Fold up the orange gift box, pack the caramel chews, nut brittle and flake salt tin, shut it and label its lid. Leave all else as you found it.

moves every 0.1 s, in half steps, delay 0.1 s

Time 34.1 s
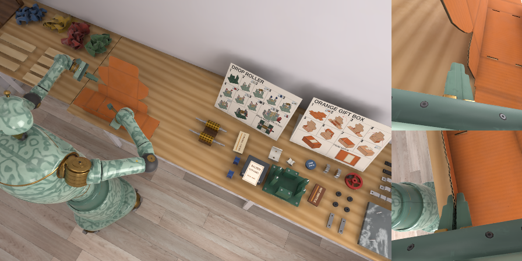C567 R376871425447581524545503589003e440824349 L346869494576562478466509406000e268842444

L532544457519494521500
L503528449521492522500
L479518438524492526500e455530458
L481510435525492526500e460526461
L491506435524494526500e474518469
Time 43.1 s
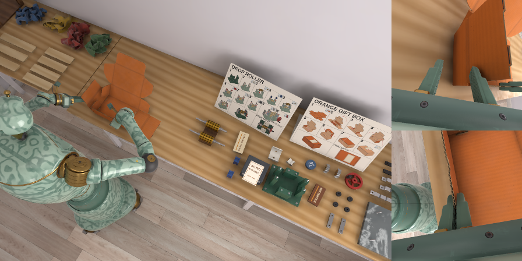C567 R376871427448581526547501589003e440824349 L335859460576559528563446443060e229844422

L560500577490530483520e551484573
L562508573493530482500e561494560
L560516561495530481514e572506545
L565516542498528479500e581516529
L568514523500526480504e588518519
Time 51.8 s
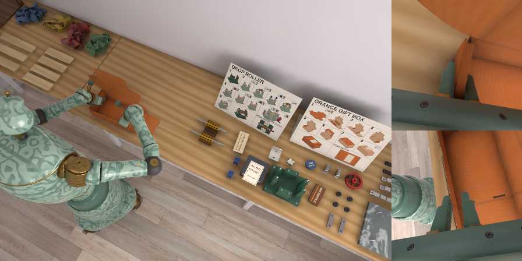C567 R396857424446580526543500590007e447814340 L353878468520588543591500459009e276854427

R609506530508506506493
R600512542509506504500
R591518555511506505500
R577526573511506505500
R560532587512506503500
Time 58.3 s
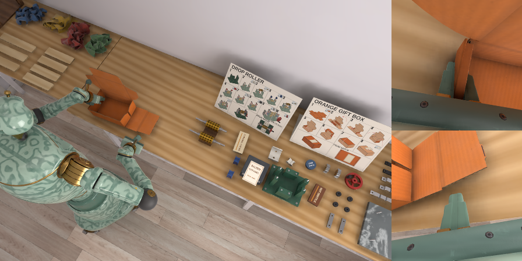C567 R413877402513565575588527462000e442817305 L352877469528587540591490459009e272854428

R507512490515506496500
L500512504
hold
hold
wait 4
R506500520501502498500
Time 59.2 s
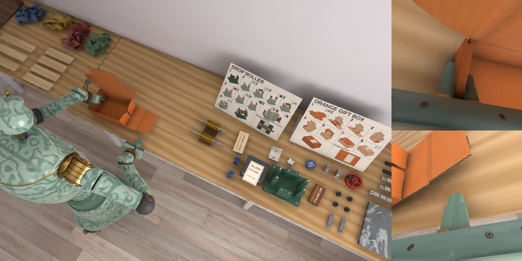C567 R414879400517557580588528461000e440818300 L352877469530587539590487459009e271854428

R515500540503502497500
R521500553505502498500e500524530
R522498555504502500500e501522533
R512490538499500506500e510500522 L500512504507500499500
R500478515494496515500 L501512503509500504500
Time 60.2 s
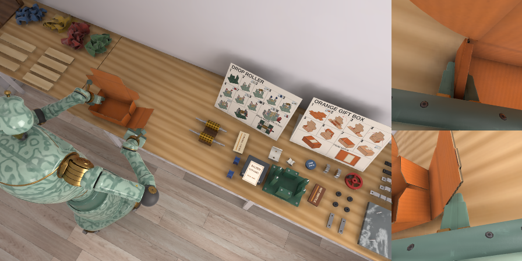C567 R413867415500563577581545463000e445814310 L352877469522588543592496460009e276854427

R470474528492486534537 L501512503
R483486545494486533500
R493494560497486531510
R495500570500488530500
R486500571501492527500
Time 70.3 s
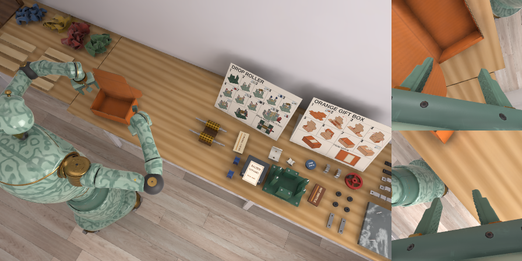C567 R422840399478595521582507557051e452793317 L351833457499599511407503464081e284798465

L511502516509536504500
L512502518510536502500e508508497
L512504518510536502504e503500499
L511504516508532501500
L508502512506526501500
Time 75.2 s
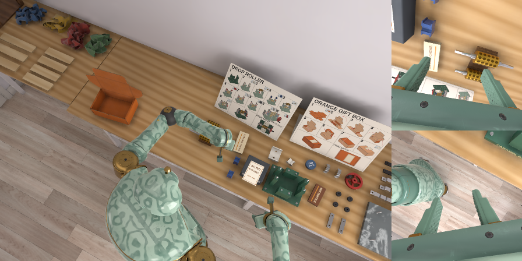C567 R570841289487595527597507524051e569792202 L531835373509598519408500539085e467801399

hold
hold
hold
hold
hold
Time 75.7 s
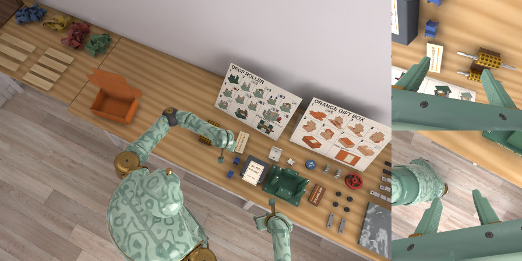C567 R571841288487595527597507523051e569792201 L532835372509598519408500540085e468801398

L519510517
L539522535
L555530548
L563534556500498500500
L566536559
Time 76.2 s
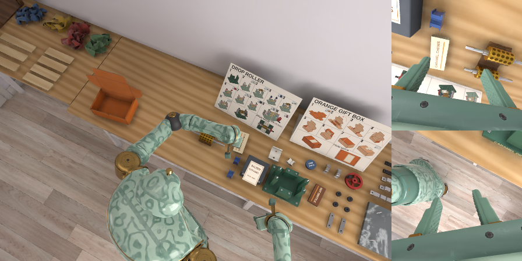C567 R571841288487595527597507523051e569792201 L543841382508598518408500539085e472807393

L566538559
L564542559503500499500
L560550553
L544566539
L528578525503500497500
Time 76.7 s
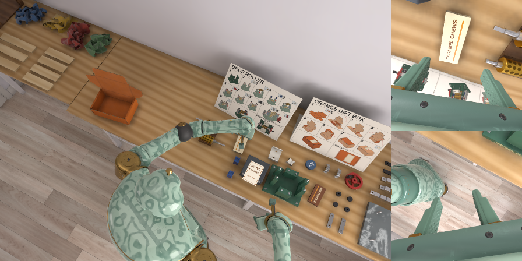C567 R571841288487595527597507523051e569792202 L558852396507598518408499538085e482810383

L512578512
L503564503
L500538500
L500512500
hold
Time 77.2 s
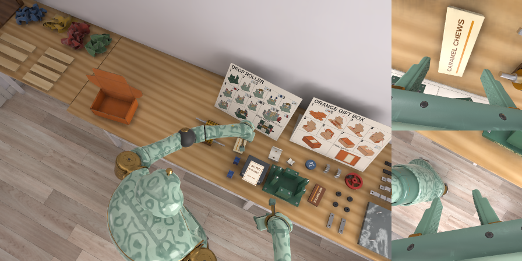C567 R571841288487595527597507523051e569792201 L560868398508598519408500538085e484814377

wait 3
L500498500
hold
L501498498
hold
hold
L499512497
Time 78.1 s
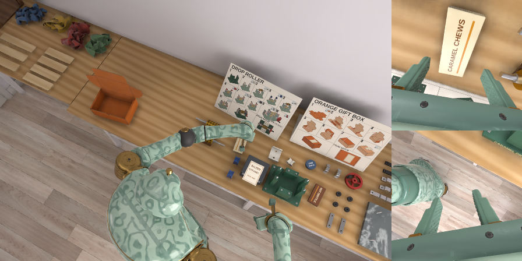C567 R571841288487595527597507523051e569792201 L561868398508598519408500538085e485814377

L499526493500500500497
L498538490
L498542490
L498540490
L498532490
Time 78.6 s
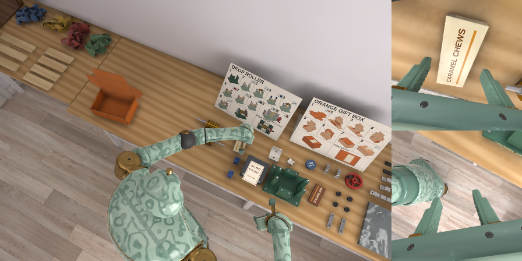C567 R571841288487595527597507523051e569792201 L560877396507598519408500538082e485817374

L498516495
hold
L500498500500500500497
L500498500500500500467
hold
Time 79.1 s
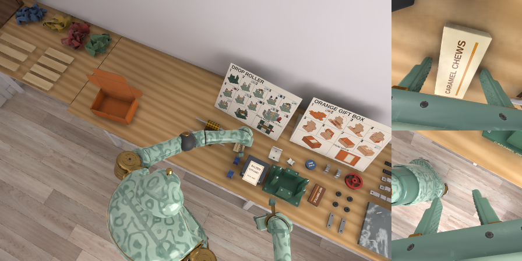C567 R571841288487595527597507523051e569792201 L560880395508598519408500538079e485818373

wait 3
L498500499500500500490
hold
hold
L500466500
L500430500
L497404501500498500500
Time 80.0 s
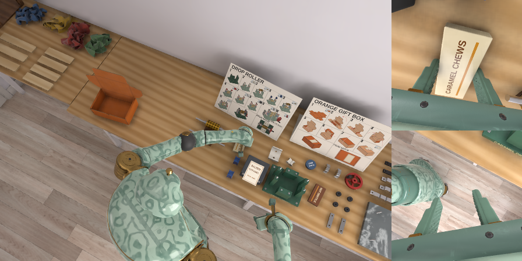C567 R571841288487595527597507523051e569792201 L560875395508598519408500538055e484817376

L490394502
L466402507500492500500
L439422515500486500500
L413454523499480502500e436510561
L397480527499476502500e421512566
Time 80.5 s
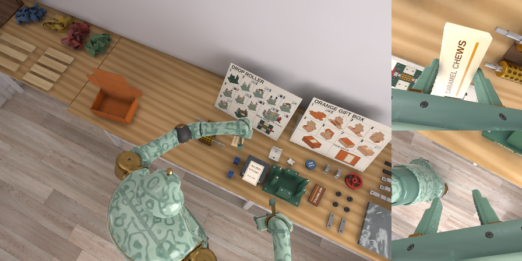C567 R571841288487595527597507523051e569793201 L551852397508598520405501531055e474815388

L392494527499476502500
L390496526499476502500
L390496526497474503500
L390496526497474503500
L390498526499474502500
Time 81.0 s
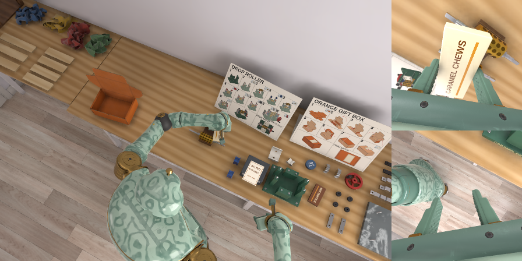C567 R571841288487595527597507523051e569793201 L522850404503598521400501509055e449815403

L390498526499476502500
L390496526499476502500
L389496528499474502500
L390498526499474502500e396480507
L390496526499476502500e395478500
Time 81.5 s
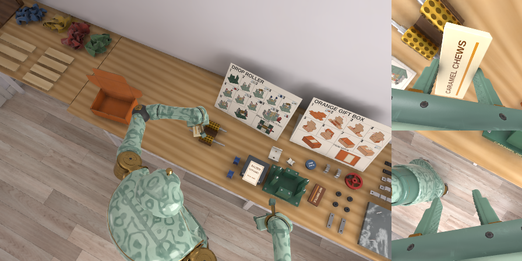C567 R571841288487595527597507523051e569792201 L492850411498598521401501485055e420810409

L390496526499476502500
L390496526499474502500
L389496528500474500500
L389496528500476500500
L390496531499476502500
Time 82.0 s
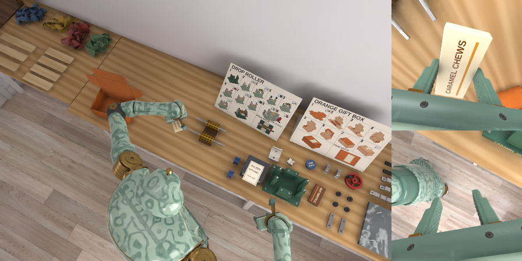C567 R571841288487595527597507523051e569792201 L463849418493598520407501463055e392797404

L394496532499476502500
L395496535500476500500
L394496537500474500500
L393494536500474500500
L395494535500476500500
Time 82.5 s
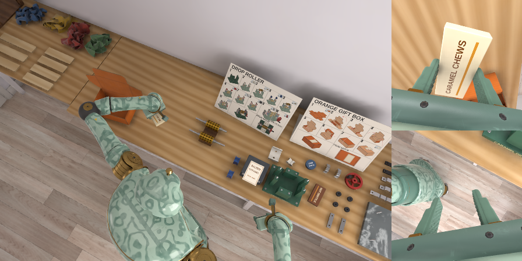C567 R571840288487595527597507523051e569792201 L434849427488598517418500442055e374774392

L395496535500476500500
L394496537499476502500e475464463
L394494537501476503500e476476465
L395496535502476501500
L393496534502476501500
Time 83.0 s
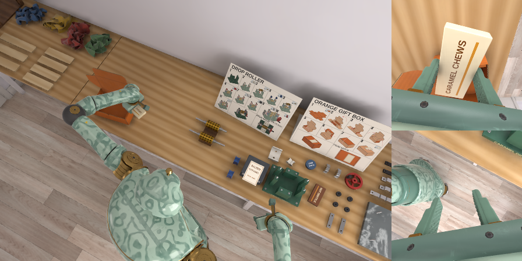C567 R571840288487595527597507523051e569792201 L405848437485598514434500425055e367764382

L393496534499474502500
L395496535499474502500
L397496536502476501500
L395494535502476501500
L398494534502476501500e498518505
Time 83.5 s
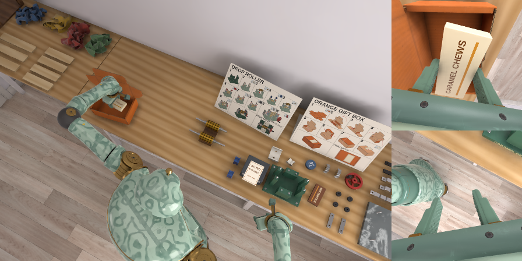C567 R571841288487595527597507523051e569792201 L379848446482598510451500413055e365763379

L410496530499478502500e501524512
L426498524499482502500
L459498515
L488498503
hold
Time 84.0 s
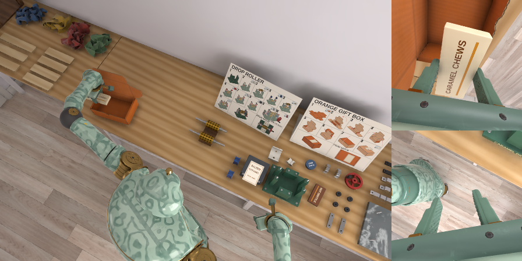C567 R571840288487595527597507523051e569793201 L357847453481598507467500406055e365768381

hold
L500500500
hold
L518502495500498500500
L548506484
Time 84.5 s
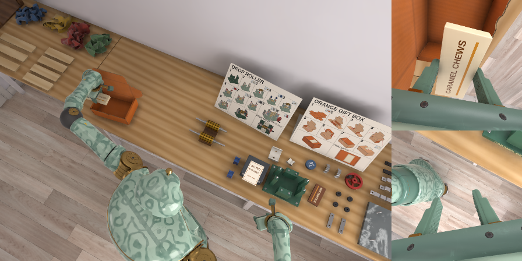C567 R571840288487595527597507523051e569793201 L358847453480598507467500406055e366768381

L571524479500498500500
L575550478
L558576488
L529596499
L508600506
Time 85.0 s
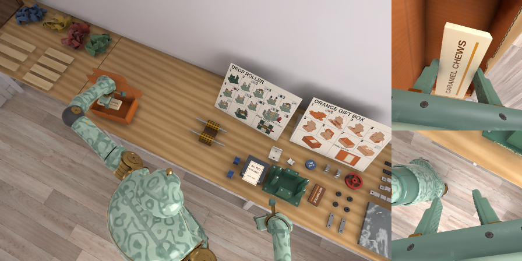C567 R571841288487595527597507523051e569793201 L373858449480598506468500405055e368769384

L502584505
L501560503502500501500
L500538500
L498520499502500501515
hold
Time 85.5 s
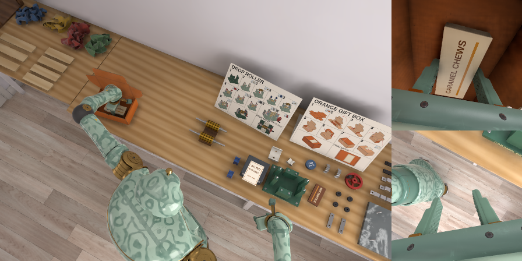C567 R571840288487595527597507523051e569793201 L374879450480598506469500405055e372780392

hold
hold
L500500500
hold
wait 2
R494498528497508501503 L499466497
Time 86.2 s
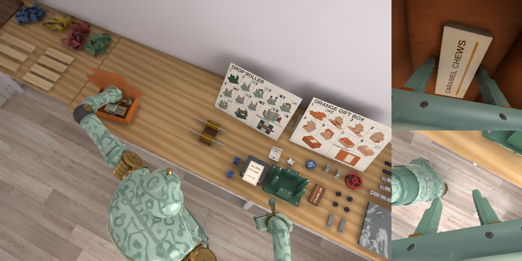C567 R571840288487595527597507523051e569793201 L374879450480598507469500405070e372780392

R487496560494518499507 L498430495
R482494582492524499500 L496406494
R479494593489528500505 L502398490498500499500e475456463
R477492597489528500500 L521404481497500497500
R477492597489528500504 L545422472496500494497
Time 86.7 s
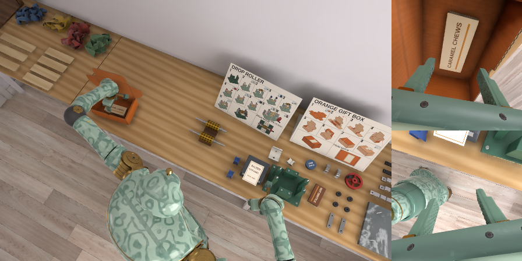C567 R566839310492598520600508501063e578793227 L376856447481598507469500405070e367768383

R478492600491528500500 L572450462493502490500
R478492600492528499505 L590476454492502488496
R479494598490530498500 L598488451492502488500
R477494597489530500505 L599490449492504488500
R476492599491528500500 L601490448490504487500
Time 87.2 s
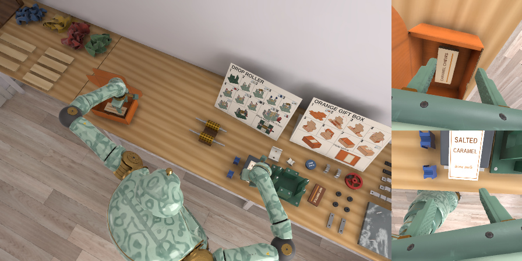C567 R560838337497599511596506473077e577787260 L399848436490599502466498406065e367763381

R479492598492528499505 L601490448490502487496
R479492598491528500500 L601488450493502486500
R478494595491528500503 L601488450493504486500e509520519
R480494585492526499500 L601490448490504487500
R485494570495520498500 L601490450490502487496
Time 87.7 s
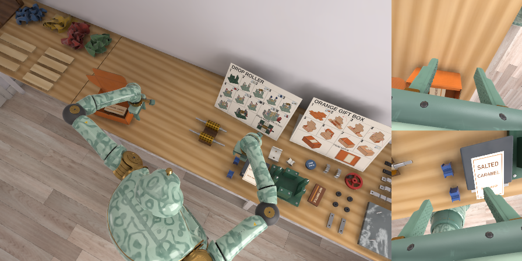C567 R554836363499600501586501449085e562782290 L427845422501600495463496407061e370766386

R492498538498512499500 L601488450493502486500
R499500513 L601488448493504486500
L602488447492504488500
L601488450492502488496
L598490451493502486500
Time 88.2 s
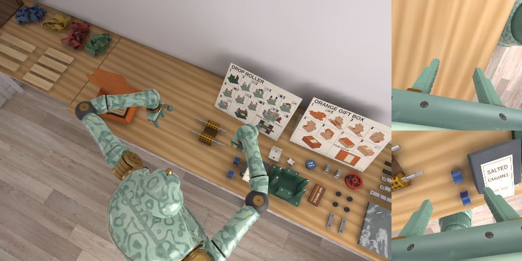C567 R553836368500600500583500444085e556781296 L451843410511599489461494408053e376776394

L598490451493502486500
L601488450492502488500
L598488451492504488497
L587490457494504489500
L571492463495502491500
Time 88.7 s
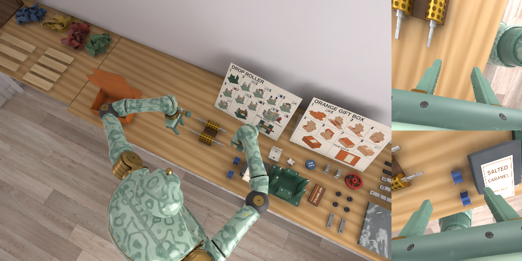C567 R553836368500600500583500444085e557782295 L480840397522596482457493410050e397802405

L540494478
L512496492499500497500
hold
hold
hold
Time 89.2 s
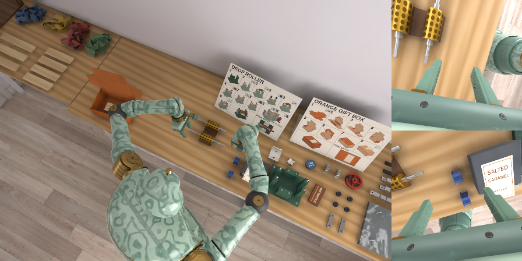C567 R553836368500600500583500444085e557782295 L485839394525595480457492410050e402805406

B502496500
B505489500
B508482500
B511476500
B514469500
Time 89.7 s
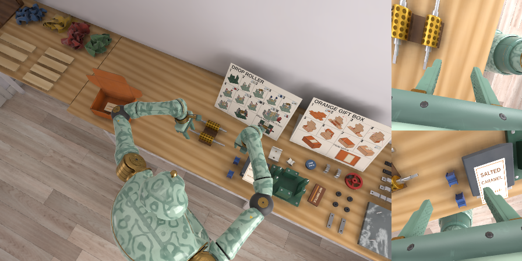C567 R560836364500600500583500444085e564782292 L492839391525595480457493410050e409805403

B516462500
B519457501
B521452501
B523447500
B525444500
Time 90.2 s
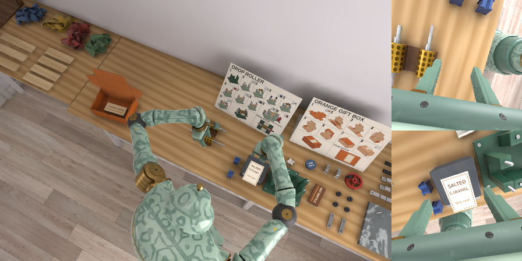C567 R583836352500600500583500444085e588782280 L516839379525595480457492410050e432805391

B526442500
B526441500
B527440500
B527441500
B526442501
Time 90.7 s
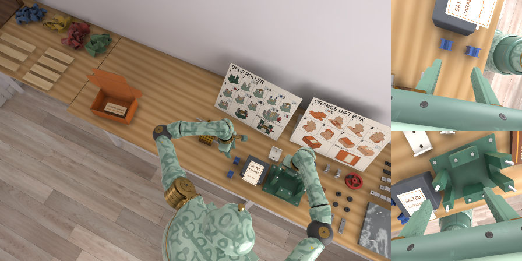C567 R615836336500600500583500444085e619782264 L547839363525595480457493410050e464805375

B524444500
B523448500
B521453500
B519457500
B517462500
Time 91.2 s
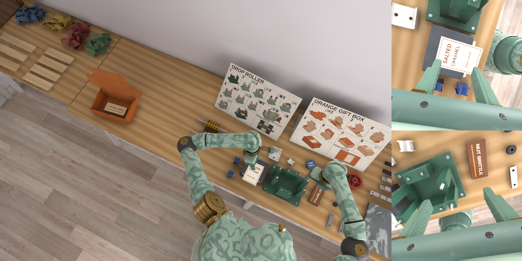C567 R642836323500600500583500445085e646782250 L574839349524595480457492410050e491805361

B514469500
B511475500
R496498500 B508482500
B504490501
hold
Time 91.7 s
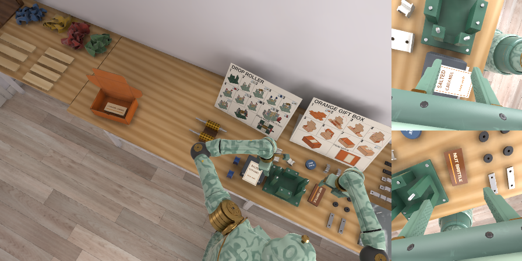C567 R654836317500600500583500445085e658782244 L586839343524595480457492410050e502805355

hold
hold
hold
hold
hold
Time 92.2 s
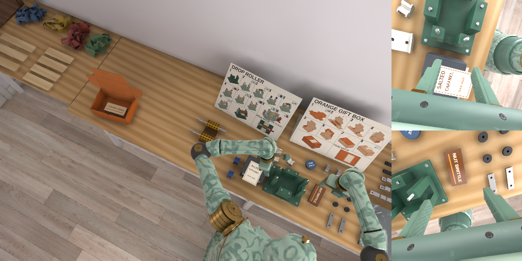C567 R653836317500600500583500445085e658782244 L586839343525595480457492410050e502805355

hold
R500526500
R501556498
R501578498
R501588498
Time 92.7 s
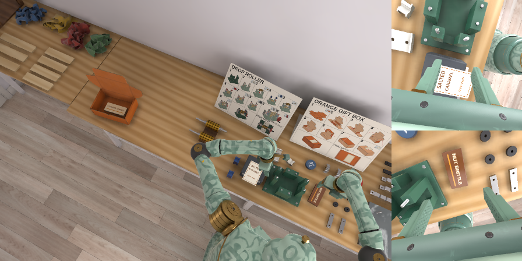C567 R653846317500600500583500445085e658788245 L586839343525595480457493410050e502805355

R501592498
R501592498
R501580498
R501564498
R501536498
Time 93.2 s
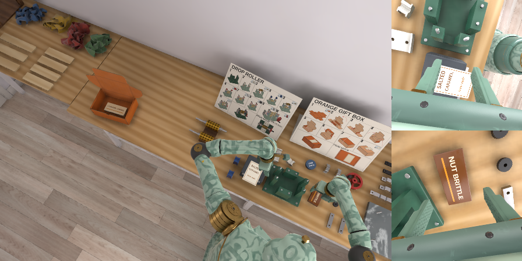C567 R654869317500600500583500445085e655801245 L585839343525595480457493410050e502805355

hold
hold
hold
hold
R501512503500502500500
R504524506500502500496
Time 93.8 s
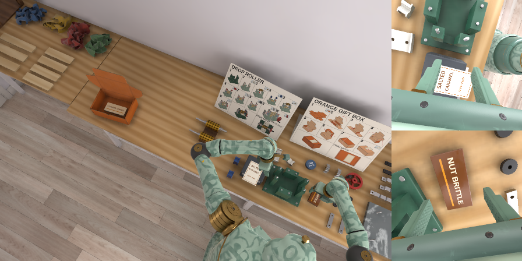C567 R654872317500600500583500444085e654803245 L585839343525595480457493410050e502805355

R506536507
R508542508
R507538510
R506528507
R503514503
